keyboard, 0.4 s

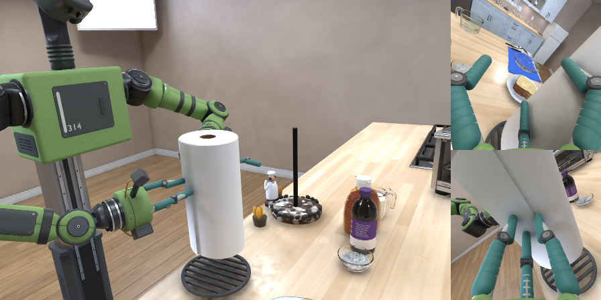R -116 281 669, 80 -1 60, 60 -1 -80, 29. L 31 280 768, 69 -1 -73, -37 -86 -35, 102. Camera 545, -2 28 96, 100 7 0

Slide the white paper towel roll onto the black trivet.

R> a4 f28 L> a5 f28
